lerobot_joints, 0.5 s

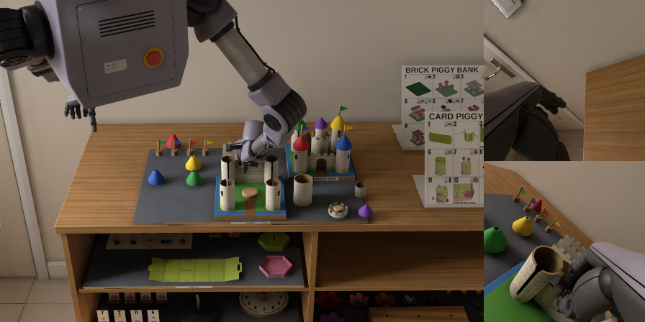R joints -38 26 82 -32 -12 73, 226 -467 85, 6 -2 -100, 93 -35 7, 1, tips 15 38 124, 21 55 125, 5 52 126, -12 43 56, -28 40 51. L joints 53 -23 8 136 33 -135, 615 -95 184, 0 0 -100, -100 0 0, 96, tips 15 12 123, 26 -105 124, 5 -106 125, -16 -106 122, -40 -102 103. Torso joints 709. Base. Camera -1389 497 1251, 74 -44 -52, -51 -86 -1
{"right_j1.pos": -37.7, "right_j2.pos": 26.2, "right_j3.pos": 82.4, "right_j4.pos": -31.7, "right_j5.pos": -11.8, "right_j6.pos": 72.7, "right_grip.pos": 1, "right_thumb_x.pos": 15.2, "right_thumb_y.pos": 37.6, "right_thumb_z.pos": 124.3, "right_index_x.pos": 21.1, "right_index_y.pos": 54.9, "right_index_z.pos": 125.4, "right_middle_x.pos": 5.0, "right_middle_y.pos": 52.1, "right_middle_z.pos": 125.5, "right_ring_x.pos": -11.8, "right_ring_y.pos": 42.9, "right_ring_z.pos": 56.0, "right_little_x.pos": -27.7, "right_little_y.pos": 39.8, "right_little_z.pos": 51.2, "left_j1.pos": 53.1, "left_j2.pos": -23.3, "left_j3.pos": 8.0, "left_j4.pos": 136.3, "left_j5.pos": 33.4, "left_j6.pos": -134.6, "left_grip.pos": 100, "left_thumb_x.pos": 15.0, "left_thumb_y.pos": 12.0, "left_thumb_z.pos": 123.1, "left_index_x.pos": 25.9, "left_index_y.pos": -105.4, "left_index_z.pos": 124.4, "left_middle_x.pos": 5.0, "left_middle_y.pos": -106.2, "left_middle_z.pos": 125.3, "left_ring_x.pos": -16.1, "left_ring_y.pos": -106.3, "left_ring_z.pos": 121.7, "left_little_x.pos": -39.7, "left_little_y.pos": -102.0, "left_little_z.pos": 103.2, "t1.pos": 708.8, "forward.pos": 0.0, "left.pos": 0.0, "turn_left.pos": 0.0}

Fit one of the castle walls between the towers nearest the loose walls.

{"right_j1.pos": -37.6, "right_j2.pos": 26.1, "right_j3.pos": 82.5, "right_j4.pos": -31.5, "right_j5.pos": -11.9, "right_j6.pos": 72.4, "right_grip.pos": 15, "right_thumb_x.pos": 15.2, "right_thumb_y.pos": 31.8, "right_thumb_z.pos": 124.0, "right_index_x.pos": 22.2, "right_index_y.pos": 60.4, "right_index_z.pos": 125.4, "right_middle_x.pos": 5.0, "right_middle_y.pos": 61.1, "right_middle_z.pos": 125.6, "right_ring_x.pos": -11.8, "right_ring_y.pos": 40.4, "right_ring_z.pos": 61.0, "right_little_x.pos": -27.2, "right_little_y.pos": 38.3, "right_little_z.pos": 55.7, "left_j1.pos": 53.1, "left_j2.pos": -23.4, "left_j3.pos": 8.0, "left_j4.pos": 136.3, "left_j5.pos": 33.4, "left_j6.pos": -134.6, "left_grip.pos": 100, "left_thumb_x.pos": 15.0, "left_thumb_y.pos": 11.9, "left_thumb_z.pos": 123.1, "left_index_x.pos": 25.9, "left_index_y.pos": -105.4, "left_index_z.pos": 124.4, "left_middle_x.pos": 5.0, "left_middle_y.pos": -106.2, "left_middle_z.pos": 125.3, "left_ring_x.pos": -16.1, "left_ring_y.pos": -106.3, "left_ring_z.pos": 121.7, "left_little_x.pos": -39.7, "left_little_y.pos": -102.0, "left_little_z.pos": 103.2, "t1.pos": 708.8, "forward.pos": -0.1, "left.pos": 0.1, "turn_left.pos": 0.0}
